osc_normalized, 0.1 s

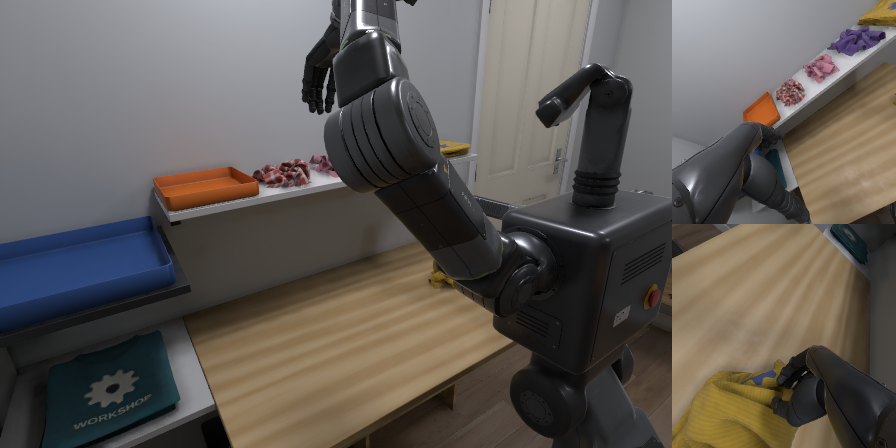R 533 -270 876, -3 -31 -95, 8 95 -31, 19, tips 15 30 124, 21 63 125, 4 64 125, -12 64 122, -28 66 109. L 300 317 1452, 0 0 -100, -100 0 0, 96, tips 15 12 123, 21 -106 124, 4 -106 125, -13 -107 122, -28 -104 102. Base. Camera -305 694 1493, 81 -47 -35, -52 -85 -5

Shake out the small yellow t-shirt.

[0.001, -0.005, -0.042, 0.000, 0.000, 0.000, 0.71, 0.001, 0.051, -0.008, 0.000, -0.024, -0.007, 0.000, -0.008, -0.007, 0.000, 0.000, 0.000, 0.000, 0.000, 0.000, 0.000, 0.000, 0.000, 0.000, 0.000, 0.000, -1.00, 0.000, 0.000, 0.000, 0.000, 0.000, 0.000, 0.000, 0.000, 0.000, 0.000, 0.000, 0.000, 0.000, 0.000, 0.000, 0.000, 0.000, 0.000]
